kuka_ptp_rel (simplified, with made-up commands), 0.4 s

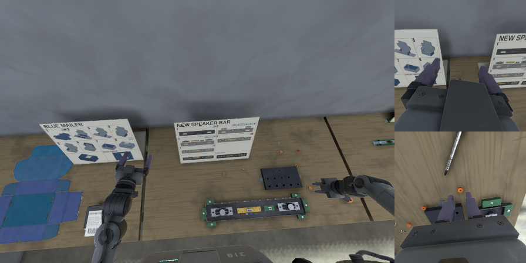R joints -14 75 -37 61 -38 8 -21, 175 -696 66, 0 1 -100, -100 0 0, 28. L joints -45 12 0 138 0 -30 0, 371 252 312, 89 -6 -46, -15 -98 -14, 94. Torso joints 637. Base. Head -4 68. Camera 217 -4 945, 38 -3 -93, -7 -100 0

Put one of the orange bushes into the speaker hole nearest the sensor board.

R: PTP_REL {A1 2.66, A2 -2.47, A3 -0.93, A4 -3.52, A5 -0.94, A6 -0.23, A7 -2.53}
